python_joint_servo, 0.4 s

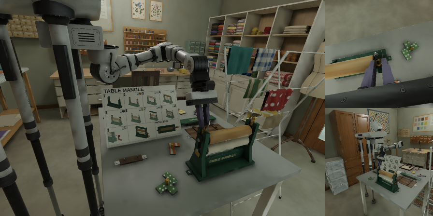R joints -23 104 87 121 81 60 -10, 560 -350 228, 0 -42 -91, -100 -1 0, 14. Torso joints 685. Base. Camera 211 -761 500, 36 85 -39, 93 -37 6
arm.servo_j([-0.404, 1.812, 1.527, 2.117, 1.412, 1.050, -0.169])
arm.gripper.move(0.014)
torso.move(0.685)
base.move(0.000, 0.000, 0.000)

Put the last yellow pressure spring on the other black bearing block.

arm.servo_j([-0.404, 1.811, 1.529, 2.119, 1.415, 1.048, -0.170])
arm.gripper.move(0.068)
